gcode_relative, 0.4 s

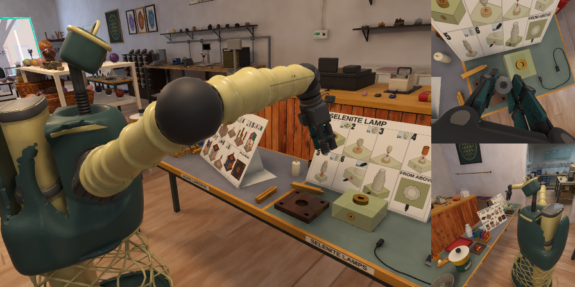R 769 -375 241, 34 -6 -94, -15 -99 1, 29. Base. Camera 178 -1091 593, 28 89 -35, 94 -32 -7

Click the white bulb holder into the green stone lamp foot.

G91 G1 X0.2 Y0.8 Z0.5 A0.0 B0.0 C0.0 S0.0
M100 (base) 0.0 0.0 -5.4
